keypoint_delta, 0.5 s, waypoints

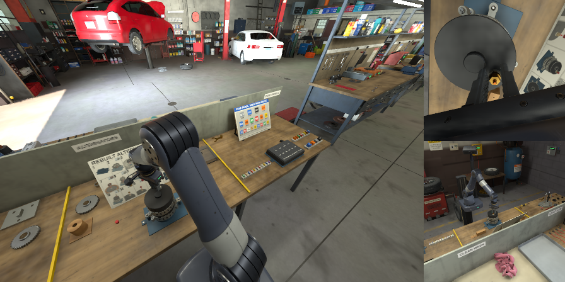R -279 622 403, 2 100 0, -91 2 41, 22. Base. Camera 821, 0 63 78, 100 0 0

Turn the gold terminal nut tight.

R502500499493500504501499500 B500500500
